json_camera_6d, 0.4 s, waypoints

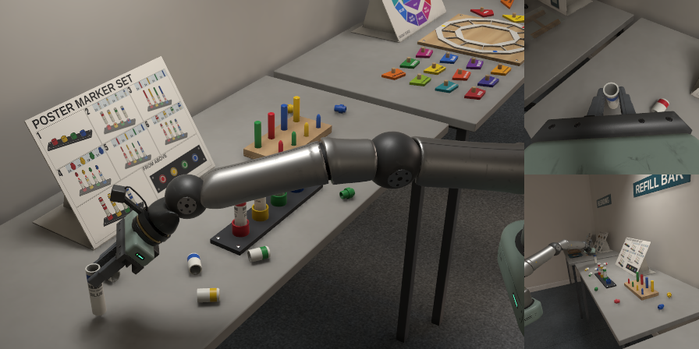R -296 177 1340, -75 62 22, -17 -50 85, 25. Base. Camera 1712, -1 -86 -51
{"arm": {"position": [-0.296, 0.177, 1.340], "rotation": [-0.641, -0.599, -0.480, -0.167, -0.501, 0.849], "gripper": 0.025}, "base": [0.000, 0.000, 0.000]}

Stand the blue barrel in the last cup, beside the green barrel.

{"arm": {"position": [-0.272, 0.094, 1.324], "rotation": [-0.643, -0.597, -0.479, -0.167, -0.501, 0.849], "gripper": 0.000}, "base": [0.000, 0.000, 0.000]}
